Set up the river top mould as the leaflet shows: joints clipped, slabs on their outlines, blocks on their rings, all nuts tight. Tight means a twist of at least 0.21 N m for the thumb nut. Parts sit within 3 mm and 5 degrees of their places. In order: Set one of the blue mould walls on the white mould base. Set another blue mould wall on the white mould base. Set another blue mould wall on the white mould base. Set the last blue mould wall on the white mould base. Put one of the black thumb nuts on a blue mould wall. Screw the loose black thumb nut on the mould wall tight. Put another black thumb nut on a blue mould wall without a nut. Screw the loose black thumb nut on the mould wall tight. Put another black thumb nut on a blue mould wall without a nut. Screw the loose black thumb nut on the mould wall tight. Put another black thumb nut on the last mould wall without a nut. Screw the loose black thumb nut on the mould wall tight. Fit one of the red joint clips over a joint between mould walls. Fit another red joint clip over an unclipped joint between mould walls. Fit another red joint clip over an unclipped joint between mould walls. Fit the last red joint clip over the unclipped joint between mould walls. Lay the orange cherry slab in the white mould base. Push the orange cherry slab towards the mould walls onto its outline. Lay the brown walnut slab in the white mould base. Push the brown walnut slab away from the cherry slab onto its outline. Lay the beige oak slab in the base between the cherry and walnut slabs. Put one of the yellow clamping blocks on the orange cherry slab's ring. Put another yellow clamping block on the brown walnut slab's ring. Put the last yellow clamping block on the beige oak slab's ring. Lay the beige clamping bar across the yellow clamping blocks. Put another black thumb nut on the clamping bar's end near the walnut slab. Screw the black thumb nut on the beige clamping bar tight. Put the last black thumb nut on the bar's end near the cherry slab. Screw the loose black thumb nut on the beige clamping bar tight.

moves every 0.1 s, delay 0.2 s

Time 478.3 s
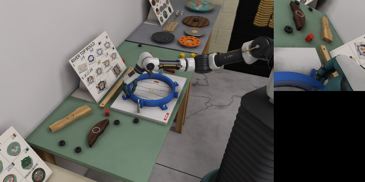C538 R487726541498600501407498464010t516534624i524558625m506559626r490543555l478542550e590681545

Rt504522492i497485494
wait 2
Rt502511496i498492497m500496498
Rt499500500i499500500m500499500
R503497500t500498500i500502500m500502500
R503496500t500496500i500504500m500504500
R502490500500500499500t500493499i500507499m500507499r500499502l500499501
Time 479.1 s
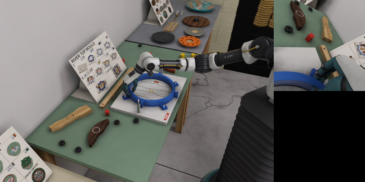C538 R487725541498600501407498464013t516533624i524561626m507561626r490543555l478542550e591681546

R501484500t500495500m500506499r500498506l501498505
R501478499499500499500m500503499r500499505l500499504
R502478499499500498500i500501500r500499503l501498504
R501483499i500499500m500499500r500500502l501499504
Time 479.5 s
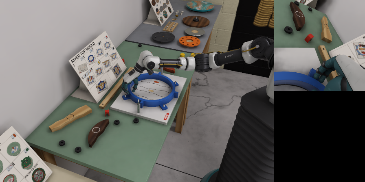C538 R487722542499600501407499464025t516527624i524567625m507567625r490541559l478540553e590679547

Rr500500502l501499504
Rr500500502l500501503
Rr500500502l500500502
Rr500500502l500500501
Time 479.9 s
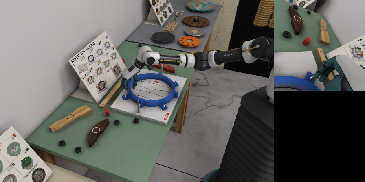C538 R487717541500600500406500465024t515527624i524566625m507567625r490541562l479539558e589678547

R502493500r500500502
R502485500r500500502
R502475500
R501469499
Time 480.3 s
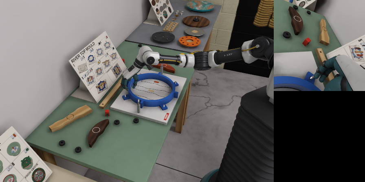C538 R487714542500600500407500464024t515527624i524566625m507567625r490541565l478539559e589677548

R501468499
R501472499
R502481499
R502490500
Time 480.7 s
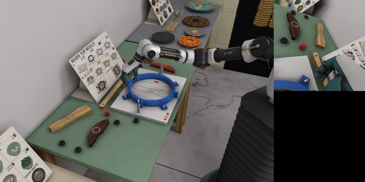C538 R487704541500600500407500465024t515527624i524566625m507567625r490541566l478539559e588673549

hold
hold
hold
hold
Rt499496501i499506502m499496498
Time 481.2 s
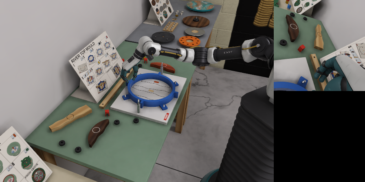C538 R487702542500600500406500465024t515527624i524566625m507567625r490541566l478539559e588673550

Rt499484502i497519503m498484486
Rt500471501i496527501m499479470
Rt500467498i493530497m501483459
Rt500476497i494522496m501493466
Rm501498483
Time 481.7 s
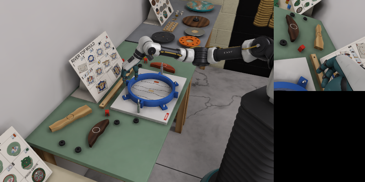C538 R487702542500600500406500465060t515496625i518599626m506544587r490541566l478539559e588673550

Ri498504499m500499494
Rm500500497
B501500499
B505498493
